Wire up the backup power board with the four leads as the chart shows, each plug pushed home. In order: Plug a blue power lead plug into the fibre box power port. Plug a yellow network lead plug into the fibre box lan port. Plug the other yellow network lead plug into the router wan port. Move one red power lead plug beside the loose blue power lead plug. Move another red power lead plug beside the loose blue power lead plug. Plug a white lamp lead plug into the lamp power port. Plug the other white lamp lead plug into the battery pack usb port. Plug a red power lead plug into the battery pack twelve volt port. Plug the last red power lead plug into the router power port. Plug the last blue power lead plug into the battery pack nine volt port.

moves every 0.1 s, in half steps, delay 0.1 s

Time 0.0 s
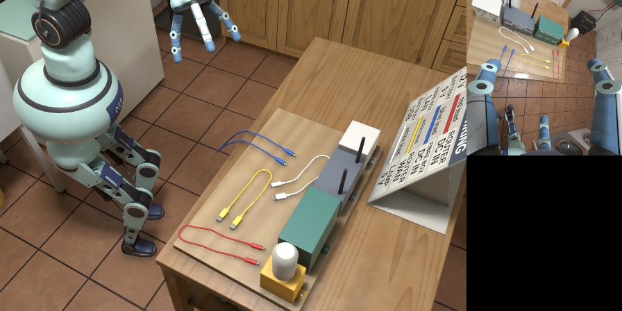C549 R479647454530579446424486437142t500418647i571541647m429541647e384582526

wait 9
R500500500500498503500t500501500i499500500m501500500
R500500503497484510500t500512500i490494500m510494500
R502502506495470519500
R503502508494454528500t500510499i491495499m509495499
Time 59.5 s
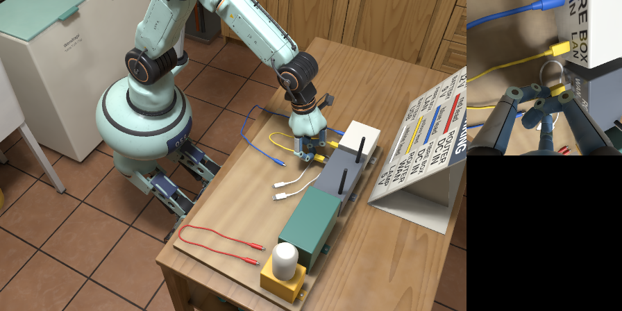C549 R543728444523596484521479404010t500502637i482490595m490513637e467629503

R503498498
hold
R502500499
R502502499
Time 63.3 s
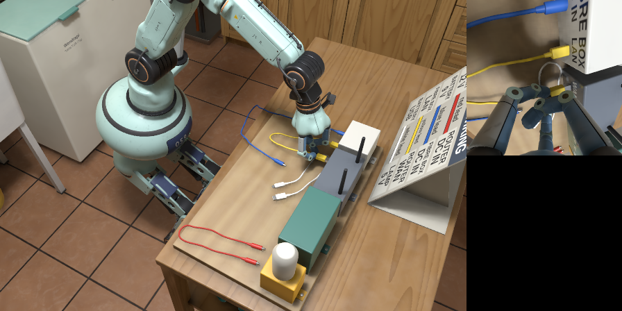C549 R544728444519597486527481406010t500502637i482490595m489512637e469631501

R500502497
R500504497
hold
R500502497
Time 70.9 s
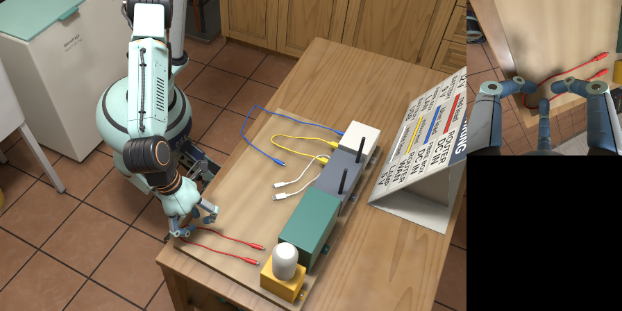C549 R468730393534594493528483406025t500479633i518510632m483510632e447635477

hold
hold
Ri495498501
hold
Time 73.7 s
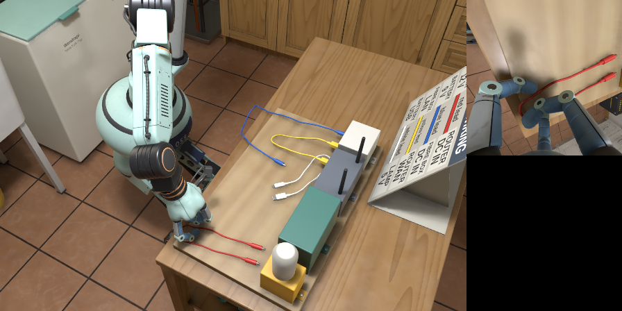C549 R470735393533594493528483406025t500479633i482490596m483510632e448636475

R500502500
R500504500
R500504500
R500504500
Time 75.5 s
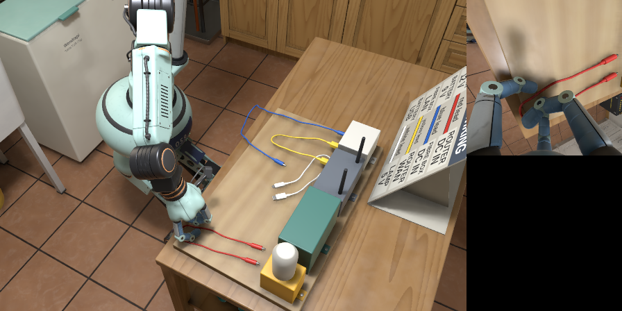C549 R470735393533594493528483406022t500480634i482490596m485508633e448636475

Rt500510498m507496497
Rt500512495m506496497
Rt500513493m506496497
Rt500511496m506497497
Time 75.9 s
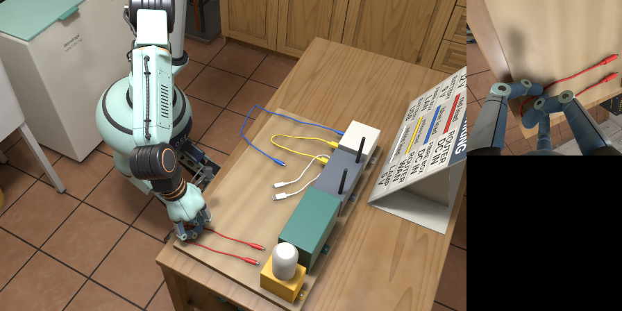C549 R470735393533594493528483406009t500491634i482490596m493504630e448636475

Rt500510496
Rt500510496m506495496
Rt500511495
Rt500511494
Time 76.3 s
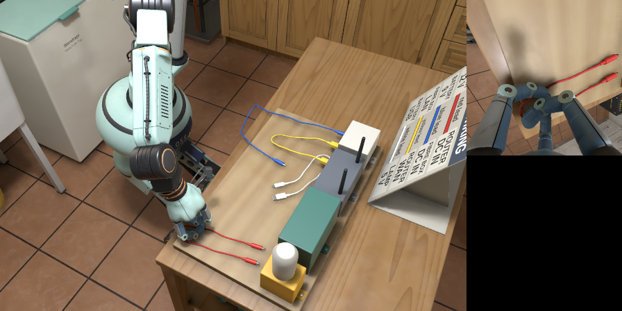C549 R470735393533594493528483406005t500498633i482490596m494507632e448636475

Rt500511494
Rt500512492
R503498510t500512492m505491495
R510494525t500512491
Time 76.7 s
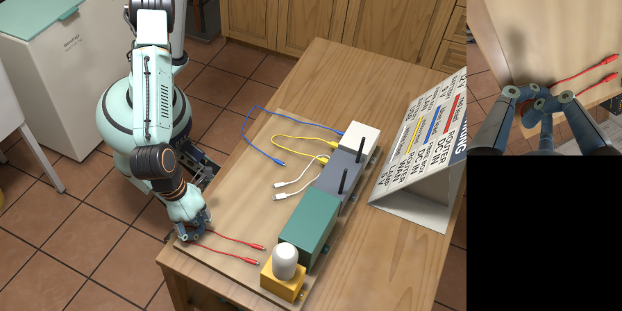C549 R470735393533594493528483406007t500502633i482490596m494510632e448636475

R518492542502506503500t500512491
R524492555509514508500t500512491m504490495
R529494562513526513500t500512491
R531496562513536520500t500512491
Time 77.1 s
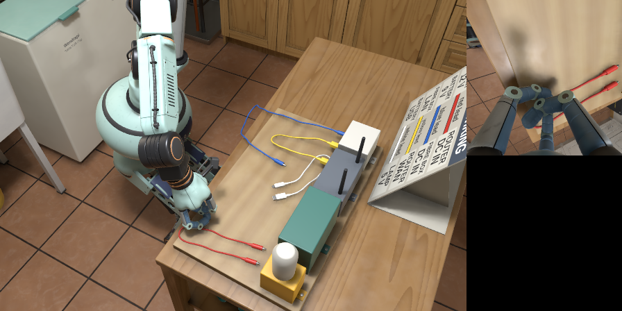C549 R474734402531595494524486404010t500504634i482490596m493512633e450632482

R533498564513544523500m504489495
R534498565507546522500t500511491m504489495
R535498567501548520500t500510492
R537498565495546517500
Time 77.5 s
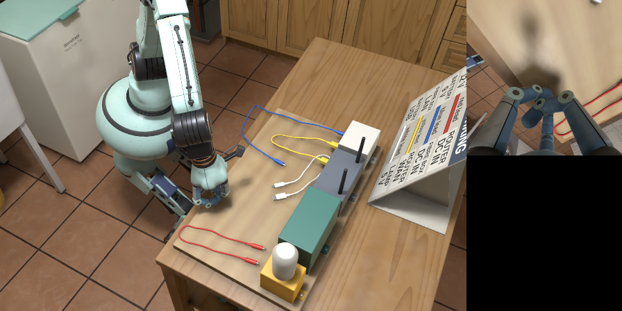C549 R481734415514599494494495400011t500506634i482490596m493513633e454628492

R537498565492544512500
R537500565487544506500t500510492
R538500564484544500500
R538500564485542494500m504489495
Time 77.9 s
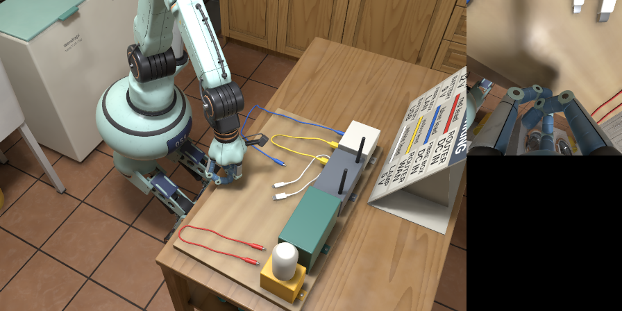C549 R489733431501599483459485410012t500506634i482490596m493513633e453623507

R538500564484540490500t500509493
R538500564485538484500
R540500563487532480500
R540500563491524482500
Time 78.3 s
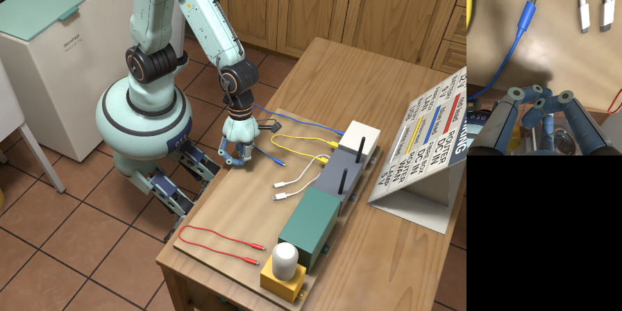C549 R497733443502596472436480425012t500506635i482490596m492513633e450621514

R535500554496516488500
R527500537498508494500
R516500520
R505500509
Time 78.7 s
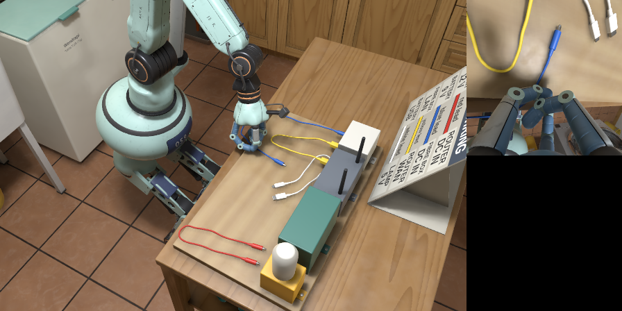C549 R505733454507594466426482435012t500506635i482490596m492513633e447620517

hold
hold
hold
Rt500493502m494495504
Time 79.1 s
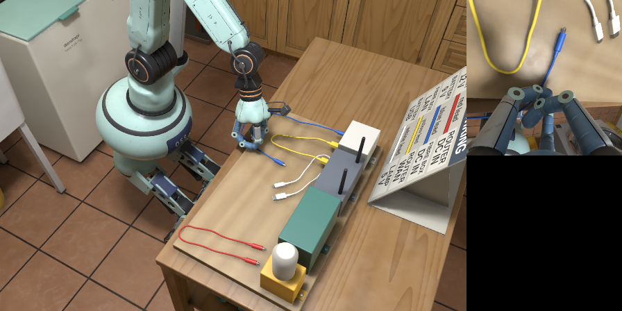C549 R505733455507594467426483435012t500506635i482490596m492513633e447620518

Rm489498505
Rt500493502
Rt500493501m492502504
Rt500493501
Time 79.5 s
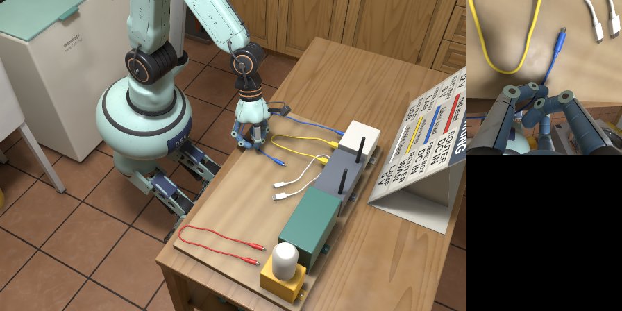C549 R505733455507594467426483435014t500497637i482490596m482511638e447620518

Rt500493501m497501503
Rt500493501m497501503
Rt500493501m497501503
Rt500493501m497502503
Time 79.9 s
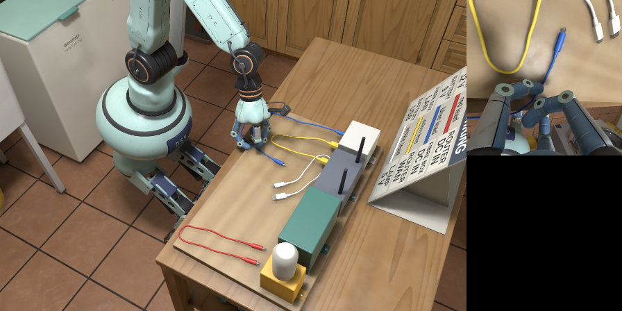C549 R505733455507594467426483435021t500489638i482490596m479512641e447620518

Rt500493500m496502502
Rt500493500m495503503
Rt500493500m493503503
R498500497t500498495i509505516m503498491
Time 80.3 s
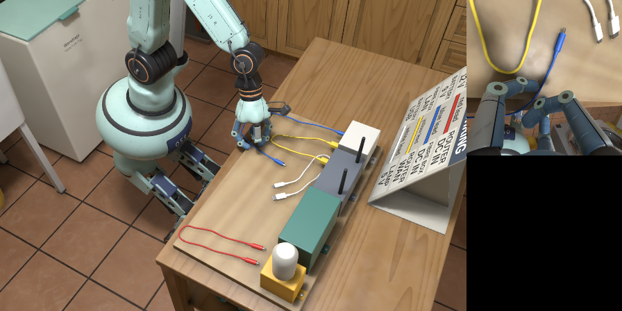C549 R506733455507594467426483435028t500479639i482490596m479512642e447620518

R492482486t500501494i530517533m504498488
R484460470501496502500i530517531
R468452444506484511500m501499497
R455460421512472521500i515508509m500500501
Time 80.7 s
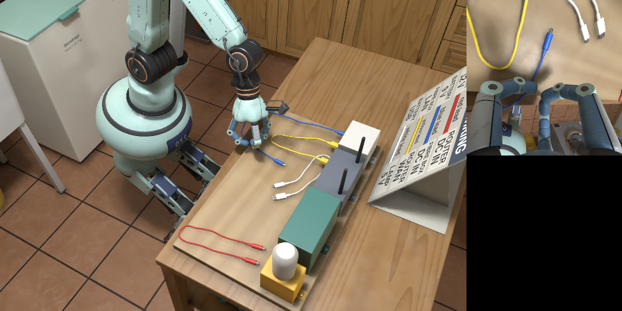C549 R501726449506595469430482431018t500480633i510506628m483510631e445619519

R449470407519460523500
R448478406522452518500m500500501
R444486404522448508500
R443492402520444499500
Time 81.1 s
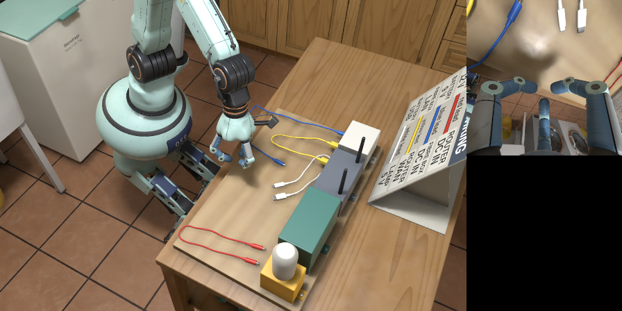C549 R491721431501599483455486412024t500480633i517510632m482510633e450621512

R444498404514440492500
R444502407508440484500
R446508413497440477500
R448516419490444475500
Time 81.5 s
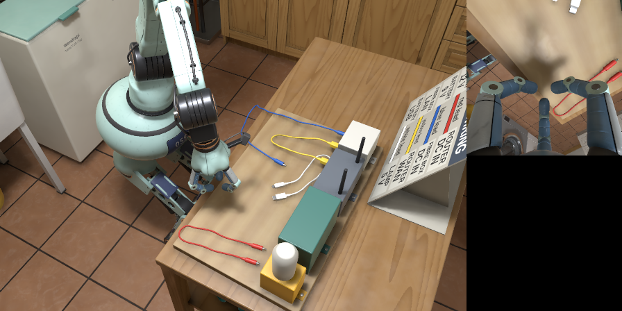C549 R479721411515599495495496400025t500480633i518510632m482510633e452626495

R452526423486452476500
R457534430483460478500
R470538452487476487500
R484536474
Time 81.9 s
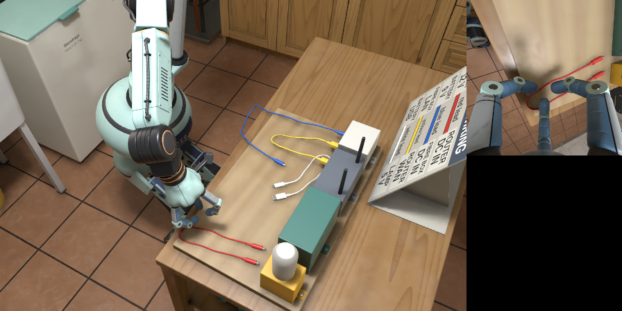C549 R469728395533594494528484405025t500480633i518510632m482510633e447634479

R495522491
R499508498
hold
hold
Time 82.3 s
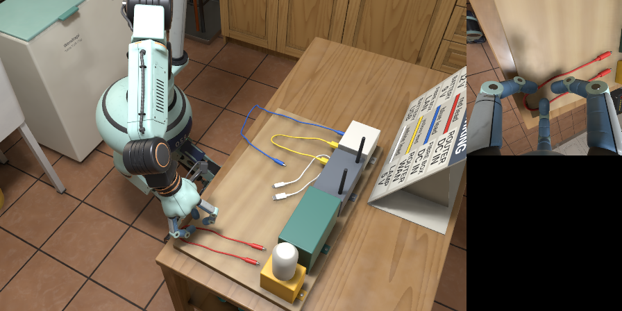C549 R468731394534594493528483405025t500480633i518510632m482510633e447635477

Ri495498502
Ri493496497
Ri492496495
Ri492495494
Ri492496494
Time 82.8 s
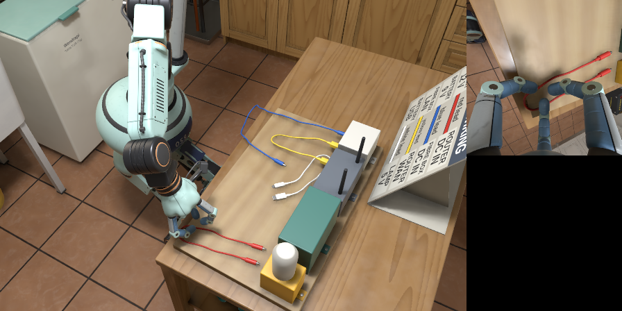C549 R468731394533594493528483405019t500480633i511506630m482510633e447635477

Ri493496494
Ri493496493
Ri493496493
Ri494496493
